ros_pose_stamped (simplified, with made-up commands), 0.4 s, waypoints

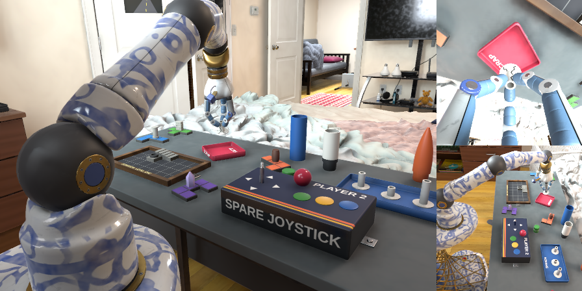R 718 12 114, 21 2 -98, 42 90 11, 10, tips 0 -11 146, 13 7 146, -11 7 146. Base. Camera -249 -310 367, 90 31 -31, 32 -95 -4
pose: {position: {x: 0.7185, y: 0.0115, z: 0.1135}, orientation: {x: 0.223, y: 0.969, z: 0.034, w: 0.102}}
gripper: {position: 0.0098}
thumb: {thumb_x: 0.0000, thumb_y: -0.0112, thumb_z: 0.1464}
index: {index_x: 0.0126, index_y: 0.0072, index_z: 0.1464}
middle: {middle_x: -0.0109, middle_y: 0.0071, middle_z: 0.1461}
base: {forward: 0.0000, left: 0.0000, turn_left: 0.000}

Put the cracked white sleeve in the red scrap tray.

pose: {position: {x: 0.7209, y: 0.0130, z: 0.1037}, orientation: {x: 0.223, y: 0.968, z: 0.035, w: 0.106}}
gripper: {position: 0.0000}
thumb: {thumb_x: 0.0000, thumb_y: 0.0013, thumb_z: 0.1395}
index: {index_x: -0.0032, index_y: -0.0029, index_z: 0.1364}
middle: {middle_x: 0.0039, middle_y: -0.0021, middle_z: 0.1371}
base: {forward: 0.0000, left: 0.0002, turn_left: 0.000}
